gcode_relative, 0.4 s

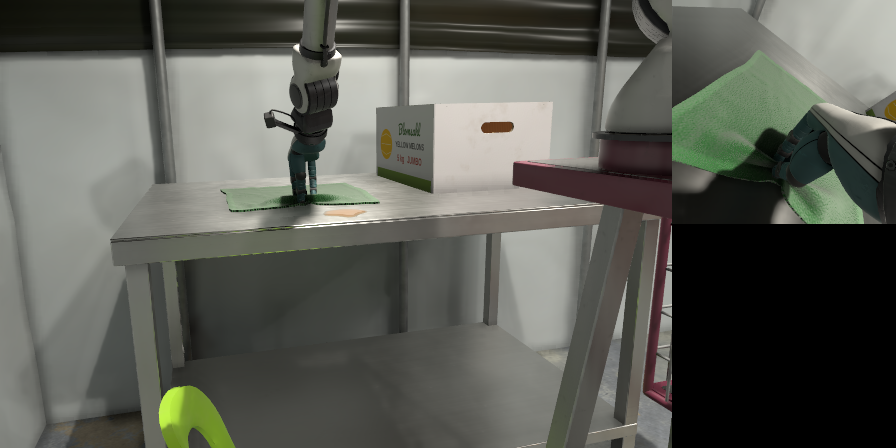R 560 -726 757, 0 0 -100, -3 -100 0, 0, tips 15 36 125, 21 51 126, 6 52 125, -13 47 121. Camera 745 316 921, -24 -95 -21, -97 25 -2

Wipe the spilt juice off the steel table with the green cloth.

G91 G1 X0.0 Y0.0 Z0.0 A0.0 B0.0 C0.0 S0.0
